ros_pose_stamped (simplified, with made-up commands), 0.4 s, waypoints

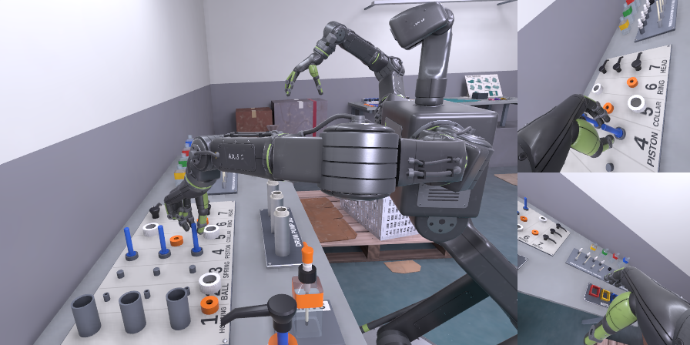R 329 -344 334, 0 0 -100, 100 0 0, 96, tips 15 -12 123, 21 106 124, 4 106 125, -13 107 122, -28 104 102. L 575 214 75, -1 0 -100, -86 51 1, 23, tips 15 -28 124, 24 -65 125, 6 -66 125, -10 -40 66, -22 -39 60. Base. Camera 313 822 413, 16 -94 -31, -99 -15 -4
right_pose: {position: {x: 0.3285, y: -0.3441, z: 0.3340}, orientation: {x: -0.707, y: -0.707, z: 0.000, w: 0.001}}
right_gripper: {position: 0.0960}
right_thumb: {thumb_x: 0.0149, thumb_y: -0.0120, thumb_z: 0.1231}
right_index: {index_x: 0.0211, index_y: 0.1056, index_z: 0.1242}
right_middle: {middle_x: 0.0039, middle_y: 0.1063, middle_z: 0.1253}
right_ring: {ring_x: -0.0125, ring_y: 0.1067, ring_z: 0.1216}
right_little: {little_x: -0.0282, little_y: 0.1043, little_z: 0.1022}
left_pose: {position: {x: 0.5745, y: 0.2140, z: 0.0746}, orientation: {x: 0.494, y: -0.869, z: -0.003, w: 0.003}}
left_gripper: {position: 0.0227}
left_thumb: {thumb_x: 0.0151, thumb_y: -0.0279, thumb_z: 0.1242}
left_index: {index_x: 0.0239, index_y: -0.0653, index_z: 0.1252}
left_middle: {middle_x: 0.0064, middle_y: -0.0660, middle_z: 0.1252}
left_ring: {ring_x: -0.0099, ring_y: -0.0401, ring_z: 0.0659}
left_little: {little_x: -0.0216, little_y: -0.0390, little_z: 0.0597}
base: {forward: 0.0000, left: 0.0000, turn_left: 0.000}

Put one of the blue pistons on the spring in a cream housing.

left_pose: {position: {x: 0.5760, y: 0.2128, z: 0.0747}, orientation: {x: 0.494, y: -0.870, z: -0.003, w: 0.003}}
left_gripper: {position: 0.0133}
left_thumb: {thumb_x: 0.0151, thumb_y: -0.0321, thumb_z: 0.1242}
left_index: {index_x: 0.0238, index_y: -0.0613, index_z: 0.1251}
left_middle: {middle_x: 0.0064, middle_y: -0.0610, middle_z: 0.1252}
left_ring: {ring_x: -0.0101, ring_y: -0.0403, ring_z: 0.0659}
left_little: {little_x: -0.0211, little_y: -0.0391, little_z: 0.0597}
